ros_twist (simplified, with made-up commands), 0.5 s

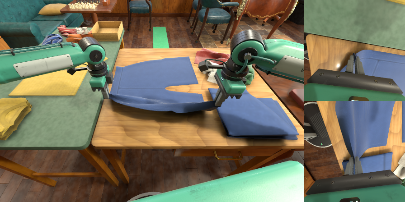R 415 -329 912, -1 0 -100, 98 -22 -1, 6. L 595 87 857, 0 1 -100, 98 -21 0, 6. Base. Head -12 48. Camera 132 -18 1299, 65 -14 -75, -21 -98 0

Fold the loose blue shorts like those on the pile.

right_twist: {linear: {x: 0.098, y: -0.022, z: 0.105}, angular: {x: 0.00, y: 0.00, z: 0.00}}
right_gripper: {position: 0.008}
left_twist: {linear: {x: 0.042, y: -0.009, z: 0.053}, angular: {x: 0.00, y: 0.00, z: 0.00}}
left_gripper: {position: 0.007}
cmd_vel: {linear: {x: 0.000, y: 0.000}, angular: {z: 0.000}}
head: {pan: 0.00, tilt: 0.00}
